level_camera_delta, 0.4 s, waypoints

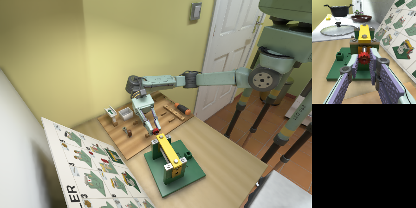R -13 428 393, 40 25 -88, -91 1 -41, 21. Base. Camera 532, -1 62 78, 100 1 0

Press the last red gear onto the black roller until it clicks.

R504500491500500500479 B500500500
